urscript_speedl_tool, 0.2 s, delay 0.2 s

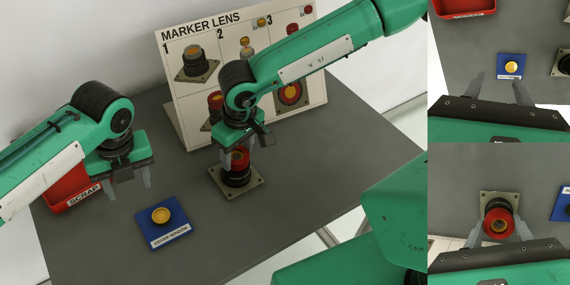R 38 675 533, 0 100 0, -73 0 -68, 57. L -175 612 413, 0 100 1, 93 0 38, 58. Camera 757, -2 76 65, 100 2 0

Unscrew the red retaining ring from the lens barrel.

speedl(in_tool([0.001, -0.002, 0.000, -0.03, 0.01, -2.20]), a=5) # right
rq_move(146) # right
speedl(in_tool([0.000, 0.000, 0.000, 0.00, 0.00, 0.00]), a=5) # left
rq_move(121) # left
